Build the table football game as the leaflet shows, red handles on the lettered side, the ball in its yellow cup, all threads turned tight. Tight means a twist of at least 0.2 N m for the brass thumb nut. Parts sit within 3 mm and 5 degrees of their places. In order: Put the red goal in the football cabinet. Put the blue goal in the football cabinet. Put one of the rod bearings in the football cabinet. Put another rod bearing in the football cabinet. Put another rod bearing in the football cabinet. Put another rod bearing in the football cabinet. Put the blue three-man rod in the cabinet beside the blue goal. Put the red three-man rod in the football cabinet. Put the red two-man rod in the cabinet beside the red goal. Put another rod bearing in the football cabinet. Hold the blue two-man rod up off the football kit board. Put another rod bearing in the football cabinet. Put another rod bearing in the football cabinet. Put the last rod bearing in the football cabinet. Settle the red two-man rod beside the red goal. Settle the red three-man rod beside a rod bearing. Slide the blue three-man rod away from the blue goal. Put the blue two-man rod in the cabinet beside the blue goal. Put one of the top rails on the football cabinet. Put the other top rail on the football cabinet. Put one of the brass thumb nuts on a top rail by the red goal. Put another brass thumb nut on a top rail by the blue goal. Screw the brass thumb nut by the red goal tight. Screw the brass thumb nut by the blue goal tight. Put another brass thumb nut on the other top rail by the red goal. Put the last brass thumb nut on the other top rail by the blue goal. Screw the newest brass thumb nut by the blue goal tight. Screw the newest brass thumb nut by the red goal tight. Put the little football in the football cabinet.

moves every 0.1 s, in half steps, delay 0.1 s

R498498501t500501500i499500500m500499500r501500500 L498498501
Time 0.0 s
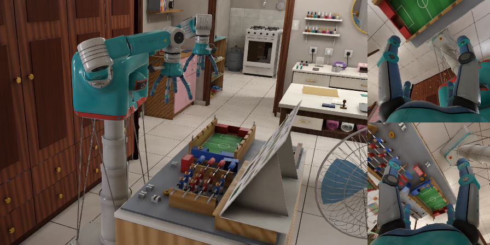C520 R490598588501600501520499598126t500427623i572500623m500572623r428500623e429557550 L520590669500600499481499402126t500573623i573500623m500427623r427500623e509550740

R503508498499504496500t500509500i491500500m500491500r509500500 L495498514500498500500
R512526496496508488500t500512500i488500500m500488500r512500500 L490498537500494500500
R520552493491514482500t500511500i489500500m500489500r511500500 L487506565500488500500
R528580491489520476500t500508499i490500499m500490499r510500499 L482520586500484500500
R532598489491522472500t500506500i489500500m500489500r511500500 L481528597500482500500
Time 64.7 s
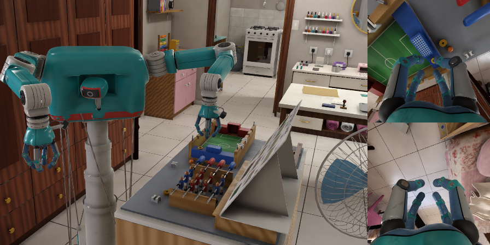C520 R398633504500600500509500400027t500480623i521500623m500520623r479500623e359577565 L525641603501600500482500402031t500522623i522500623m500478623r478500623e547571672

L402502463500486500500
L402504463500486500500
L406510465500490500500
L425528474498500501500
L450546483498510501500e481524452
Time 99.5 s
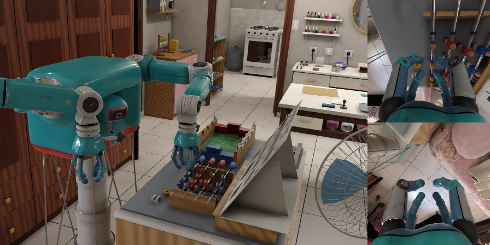C520 R438629481501600500461500408027t500480623i521500623m500520623r479500623e372562453 L505646541500600500593500538030t500522624i522500623m500478623r479500623e517584612

R498498501 L501528482
L502530489500498500500
L499530496
L499528498
L498518501
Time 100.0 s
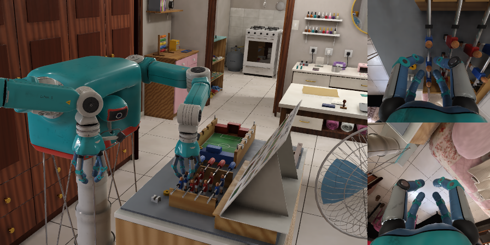C520 R438629482500600500461500408027t500480623i521500623m500520623r479500623e372562453 L505654537500600500592500539030t500522624i522500623m500478623r479500623e515588608

L498504501
hold
Lt500495500i496500500m500504500r505500500
Lt500494500i495500500r506500500
Lt500494500i495500500m500504500
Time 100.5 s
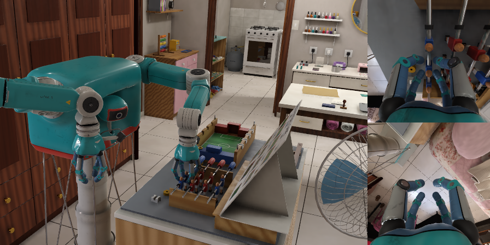C520 R438629482501600500461500408027t500480623i521500623m500520623r479500623e372562453 L505656537500600500592500539024t500518624i520500623m500480623r481500624e515590608

Lt500494500i495500500m500505500r506500500
Lt500494500i495500500m500505500r506500500
Lt500499499i499500499m500505500r506500499
Lt500496498i496500498m500503499r504500498
Lt500493496i491500495m500507496r508500495
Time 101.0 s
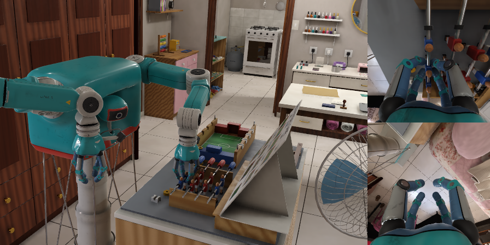C520 R438629482501600500461500408027t500480623i521500623m500520623r479500623e372562453 L505656537500600500592500539018t500515624i517500624m500484624r486500624e515590608

Lt500489495i486500494m500512494r512500493
Lt500490495i487500494m500511494
L497494500t500491496
L497476500
L498458501i487500494
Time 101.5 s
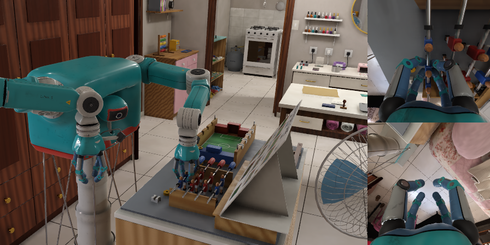C520 R438629482500600500461500408027t500480623i521500623m500520623r479500623e372562453 L505656537500600500592500539015t500513623i516500623m500485623r487500623e515590608

L501446502
L501442504502502499500t500491495m501512494
L503442510502504499500t500490495i486500493m501512494r512500494
L507448520500510500500m501512494
L517458542500520500500m501512494
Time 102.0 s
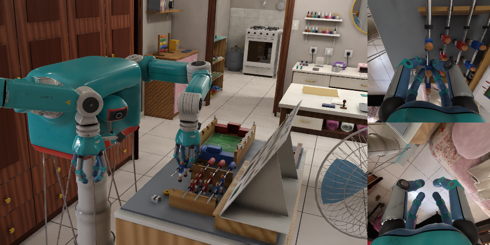C520 R438629482501600500461500408027t500480623i521500623m500520623r479500623e372562453 L506642539500600500593499537015t500513623i516500623m500485622r488500623e516582609

L527468565500528500500
L533480580501534502500
L534488585501538502500
L533492583501538502500
L533492583500538500500i485500493m501512494r511500495
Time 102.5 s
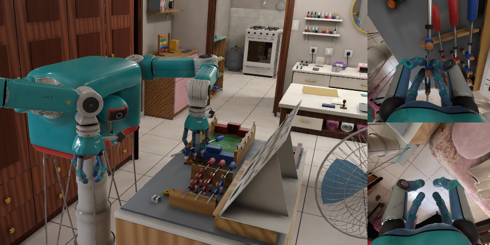C520 R438629482500600500461500408027t500480623i521500623m500520623r479500623e372562453 L514636557500600500600500508015t500513623i516500623m500485622r488500623e523578627

L534494585500538500500m501512494
L534496585502538499500m501512494
L534496585503538500500m502512494
L533496583501538502500m502512494
L534498585501538502500m502512494
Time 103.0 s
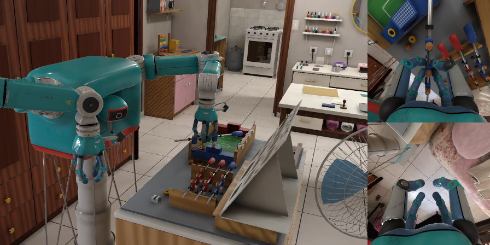C520 R438629482500600500461500408027t500480623i521500623m500520623r479500623e372562453 L524636580500600500596500473015t500513623i516500623m500485622r488500623e527578650

L534500585500538500500m502512494
L534502585500538500500m502512494
L533502583500538500500m502512494
L532502579502536499500m502512494
L529504571502536499500m502512494
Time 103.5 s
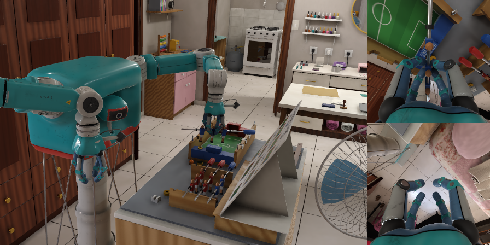C520 R438629482500600500461500408027t500480623i521500623m500520623r479500623e372562453 L533637602500600500581500441015t500513623i516500623m500485622r488500623e524578672

L521508554501538502500m502512494
L514512535501538502500m502512494e489500526
L507518520500538500500m502512494e494502515
L503520510500538500500m502512494r510500495
L499520506500536500500m503512494
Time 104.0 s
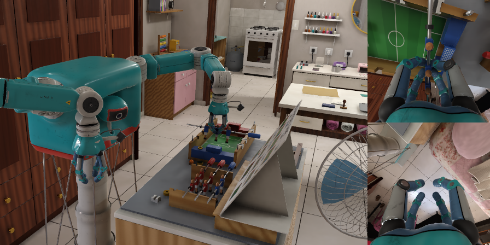C520 R438629482500600500461500408027t500480623i521500623m500520623r479500623e372562453 L538641614500600501552501415015t500513623i516500623m500485622r488500623e520579683

L500518503500534500500t501490495i485500492m503512494
L498510501500520500500t501490495m503512494
Lt501490495m503512494
Lt501490495m503512494
Lt501490495m503513494
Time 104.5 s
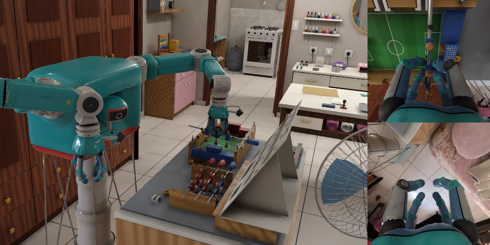C520 R438629482501600500461500408027t500480623i521500623m500520623r479500623e372562453 L538644614500600501539501408015t500513623i516500623m500485622r488500623e520581683

L499498498t501490495m503513494
L497504492498500497500t501490495m503512494
L496510485496498495500t501490495m503513494
L496512481498498494500m503513493
L494512479498498494500m503513493
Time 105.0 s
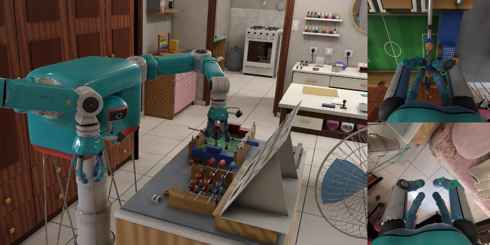C520 R438628482501600500461500408027t500480623i521500623m500520623r479500623e372562453 L538646612502600499540499408015t500513623i516500623m500485623r488500623e521582682

L494512482498498494500m503513493
L495510484498498494500t501490495m503512494
L496512491t501490495m503512494
L498512497t501490495m503512494r509500496
L498512501t501490495m503512494
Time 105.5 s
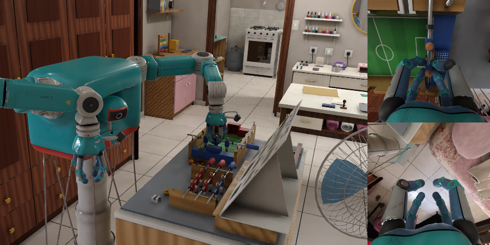C520 R438629482501600500461500408027t500480623i521500623m500520623r479500623e372562453 L537650607506600498540496409015t500513623i516500623m500485622r488500623e522584679

L498512501t501490495m503512494
Lt501490495m503512494
Lt501490495m503513494
Lt501490495m503513493r508500496
Lt501490495m503513493
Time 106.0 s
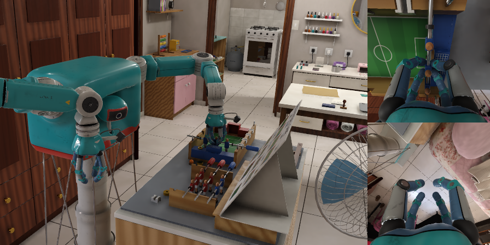C520 R438629482501600500461500408027t500480623i521500623m500520623r479500623e372562453 L537651607507600498540495409015t500513623i516500623m500485622r488500622e522585679

Lt501490495m504513493
L500502503t501491495m504512494
L500494503t501491495m504513494r508500497
L500486503t501491495m504513494
L498482501t501490495m504513494
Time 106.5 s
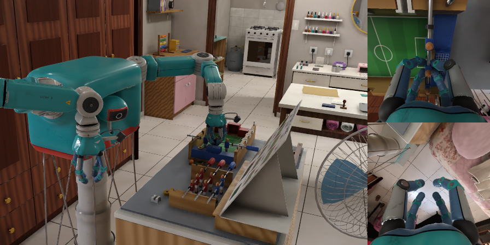C520 R438629482500600500461500408027t500480623i521500623m500520623r479500623e372562453 L537651608506600498541496409015t500513623i516500623m500485622r487500623e522585679

L497486500t501490495m504513494
Lt501490495m504513494
L500496500t501490495m504513493
Lt501490495m504513493
Lt501490495m504513493
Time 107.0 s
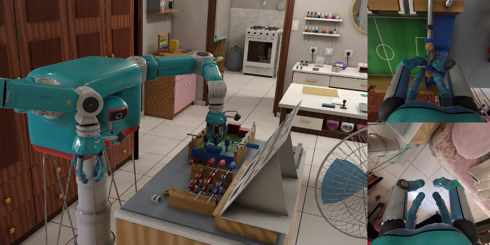C520 R438628482500600500461500408027t500480623i521500623m500520623r479500623e372562453 L537649607506600498540496409015t500513623i516500623m500485622r487500623e522584679

L498502501501498502500t501490495m504512494
L501506502t501490495m504512494
L501508502t501490495m504512494r508500496
L498508501t501490495m504512494
L497508500t501490495m504512494
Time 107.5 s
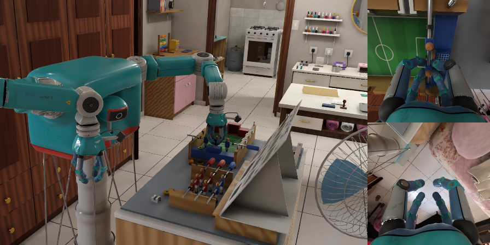C520 R438629482500600500461500408027t500480623i521500623m500520623r479500623e372562453 L537651608506600499541497409015t500513623i516500623m500485622r487500623e522585679

L497508500t501490495m504512494
Lt501490495m504513493
Lt501491496m504513494
Lt501491496m504513494
Lt501491496m504513494r507500497
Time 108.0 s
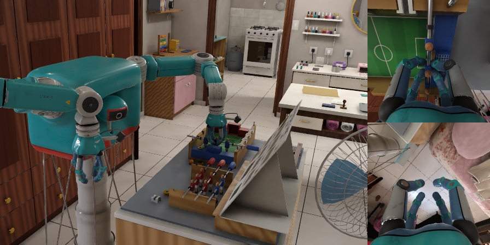C520 R438629482501600500461500408027t500480623i521500623m500520623r479500623e372562453 L537651607506600498541496409014t500512623i516500623m500485623r488500623e522585679

L498506501501500502500t501491496m504513493
L498494501t501491496m504513493
L498482501t501491496m504513493
L498482501t501490495m504513494
Lt501490495i484500492m504512494
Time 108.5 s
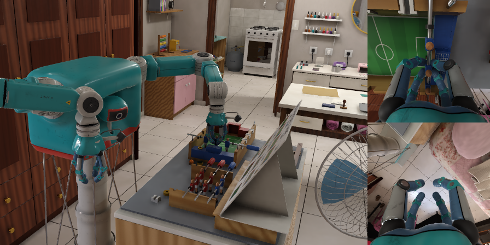C520 R438629482500600500461500408027t500480623i521500623m500520623r479500623e372562453 L537649608505600499541497409015t500513624i516500623m500485622r487500623e522585679

Lt501490495m504512494
L500496500t501490495m504512494
Lt501490495i485500492m504512494r507500497
Lt501490495m504512494
L497500500t501490495m504512494
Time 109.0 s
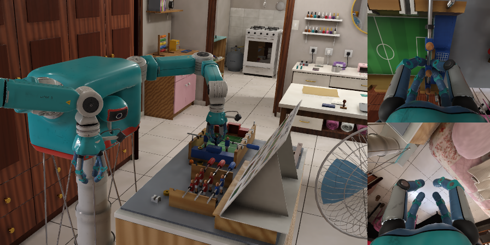C520 R438629482500600500461500408027t500480623i521500623m500520623r479500623e372562453 L537649608505600499541497409015t500513624i516500623m500485622r487500623e522584679

L497506500498500497500t501490495m504512494
L497512500t501490495m505512494
L498514501t501490495m505512494
L498510501t501490495m505512494
Lt501490495m505512494
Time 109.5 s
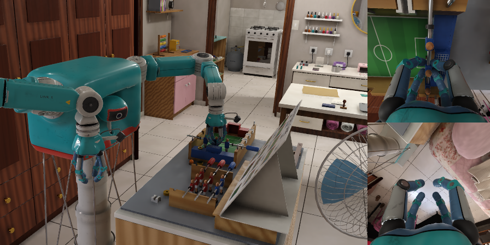C520 R438628482501600500461500408027t500480623i521500623m500520623r479500623e372562453 L537651607507600498541495409015t500513623i516500623m500485622r488500623e522585679

Lt501490495m505513494
Lt501490495m505513494r506500498
Lt501490495m505513494
L500500503t501490495m505513494
L500488503t501490495m505513494
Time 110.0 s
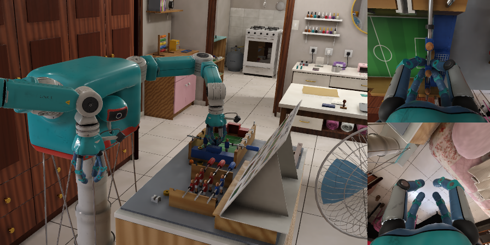C520 R438629482501600500461500408027t500480623i521500623m500520623r479500623e372562453 L537651607507600497541495409015t500513623i516500623m500485622r488500623e522585679

L498482501t501490495m505513494
Lt501490495m505513494r507500497
L497492500t501490495m505513494
Lt501490495m505512494
Lt501490495m505512494
L498500501500502500500t501490495m505512494
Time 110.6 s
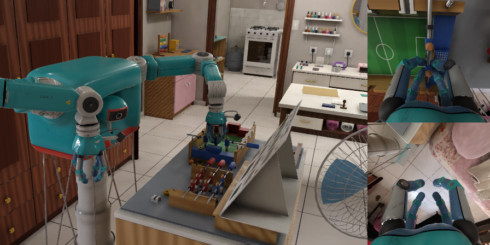C520 R438628482500600500461500408027t500480623i521500623m500520623r479500623e372562453 L537649607507600498541495409015t500513624i516500623m500485623r487500623e522584679

L500506503t501490495m505513494
L501512502501502502500t501490495m505513494
L500514500t501490495m505512494
L498510501t501490495m505512494
Lt501491495m505513493
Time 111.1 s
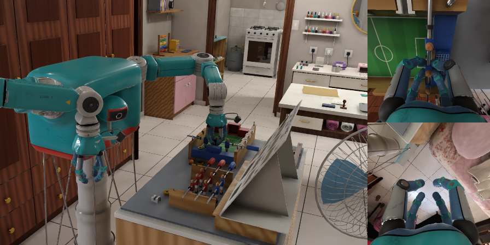C520 R438628482501600500461500408027t500480623i521500623m500520623r479500623e372562453 L537651607506600498540496408015t500513623i516500623m500485623r487500623e522585679

Lt501491495m505513493
Lt501491495m505513493
Lt501491495m505512493
L498500501t501491495m505512493e500494500
L498486501t501491495m505513493
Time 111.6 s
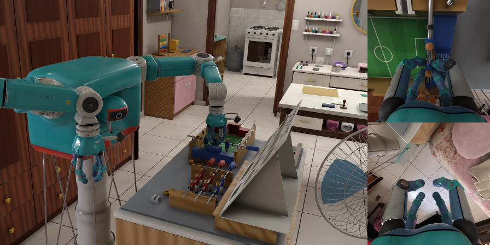C520 R438629482501600500461500408027t500480623i521500623m500520623r479500623e372562453 L537651607506600498540496408015t500513623i516500623m500485622r488500623e522585679

L498480501t501490496m505512494
Lt501490495m505512494
Lt501490495m505512494
Lt501490495m505512494
Lt501490495m505512494
L500500503t501490495m505512494
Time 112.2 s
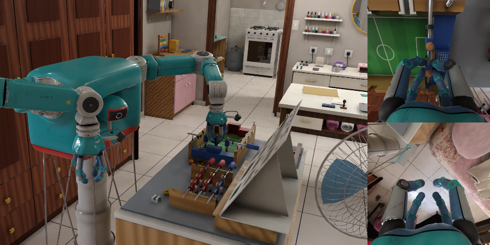C520 R438629482500600500461500408027t500480623i521500623m500520623r479500623e372562453 L537649608506600499540496408015t500513623i515500623m500485622r487500623e522584679

L499506506498498497500t501490495m505512494
L500510507t501490495m505512495
L500510503t501490495m505512495
L500506500t501490495m505512494
Lt501490495m505512494
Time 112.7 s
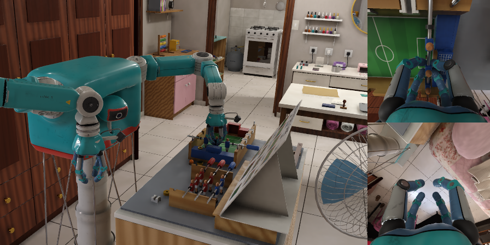C520 R438628482500600500461500408027t500480623i521500623m500520623r479500623e372562453 L537651608507600498541495409015t500513623i515500623m500485623r487500623e522585680

L498498501t501490495m505512494
Lt501490495m505512494
Lt501490495m505512494
Lt501495497i492500496m502506497r504500498
Lt500499500i499500500m500501500r501500500
Lt500502500i501500500m500499500r498500500
Lt500502500i502500500m500498500r497500500
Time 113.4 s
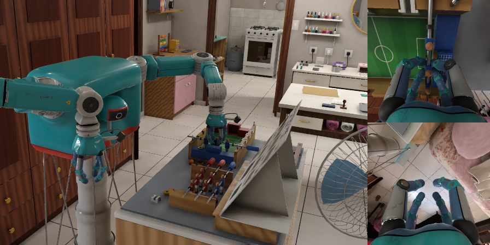C520 R438629482500600500461500408027t500480623i521500623m500520623r479500623e372562453 L537652608507600498541495409017t500514624i517500624m500484623r487500623e522585680

hold
hold
Lt500507499i505500499m500495500r492500500
L500494500t500508499m500496500r491500500
L500492500t500510499i506500500m500495500r489500500
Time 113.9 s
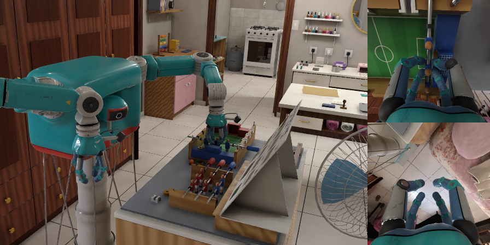C520 R438628482501600500461500408027t500480623i521500623m500520623r479500623e372562453 L538652609507600498541495409024t500518623i520500623m500481623r484500622e522585680

Lt500508500i502500500r489500501
Lr491500501
Lt500500501
Lt500497500r493500502
Lt500496500r498500501
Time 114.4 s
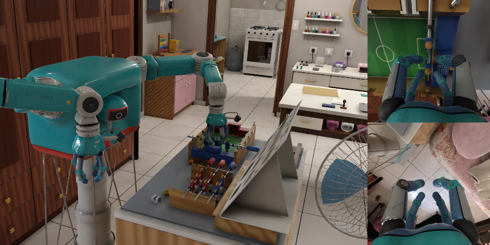C520 R438629482501600500461500408027t500480623i521500623m500520623r479500623e372562453 L538651608507600497541495409036t500527623i524500623m500477623r475500622e522584680

Lt500498500
Lr500500501
L500488500r500500502
L499468498r501500502
L496454491500508500500
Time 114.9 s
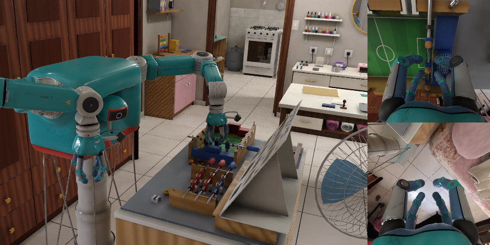C520 R438629482500600500461500408027t500480623i521500623m500520623r479500623e372562453 L538649608507600498541495409033t500524623i523500623m500477623r474500624e522584680

L492452479502518499500r503500499
L487460460503532500500t500498500i497500500m500502500r505500498
L482476443504546502500t500495498i492500497m500507497r510500496
L479490433504554502500t500499500i498500500m500502500r504500499
L477494430503556500500t500496499i495500498m500506498r507500498
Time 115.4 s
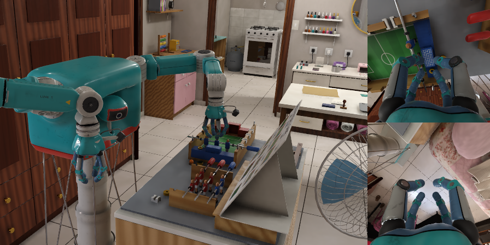C520 R438629482501600500461500408027t500480623i521500623m500520623r479500623e372562453 L534640598506600498514497401027t500521622i519500622m500481622r481500622e524581673

L477494430503556500500t500500501i501500501m500499501r499500501
L477496430503556500500t500501501i503500502m500497502r496500502
L477496430503556500500i504500502m500496502r495500502e506498425
L478496431503556500500
L478496431503558500500i501500500
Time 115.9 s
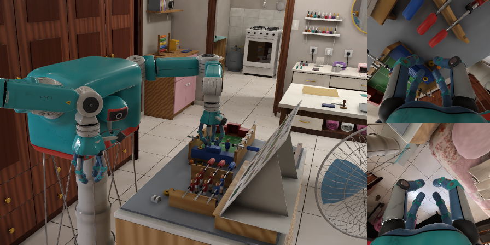C520 R438629482500600500461500408027t500480623i521500623m500520623r479500623e372562453 L529640579504600499462500407029t500521623i521500623m500479623r479500623e527582654

L477496430501558502500
L477498430501556502500
L477498430501556502500
L478498431501556502500
L478498431501556502500
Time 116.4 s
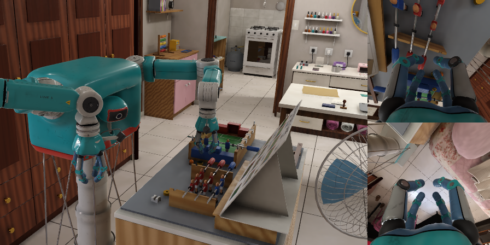C520 R438629482501600500461500408027t500480623i521500623m500520623r479500623e372562453 L523640560502600499420501440030t500521623i522500623m500479623r479500623e526583635

L477500430501556502500
L477500430500556500500
L477500430500554500500
L477502432501550502500
L481510444501526502500
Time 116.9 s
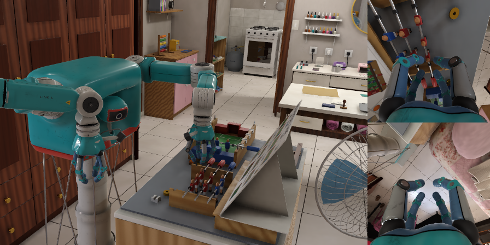C520 R438629482500600500461500408027t500480623i521500623m500520623r479500623e372562453 L517641541501600500401501487030t500521623i522500623m500479623r479500623e519584615

L489518466500484500500
L495520486499456498500
L498518497497450500500
L497512500497462500500
L498506501500482500500
